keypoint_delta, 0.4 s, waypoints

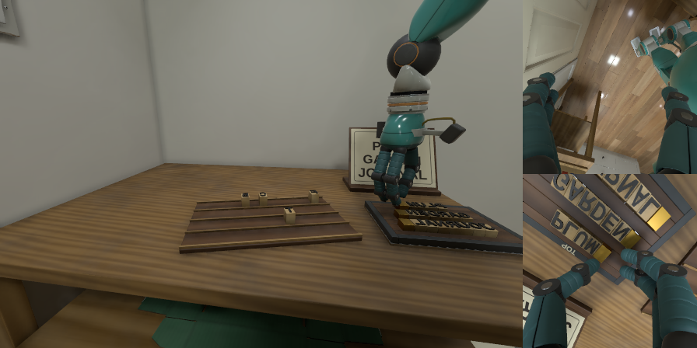R 257 150 398, 6 100 0, -84 5 -54, 25, tips 0 -22 145, 12 21 147, -12 20 146. L -301 -75 -274, -1 100 0, 96 1 27, 126, tips 0 75 145, 12 -74 147, -12 -74 147. Base. Head -46 16. Camera 199, 0 27 96, 100 0 0

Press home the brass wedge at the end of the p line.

R480502494524494487502501523t500500500i500501500m500501501 L500500500 B500500500
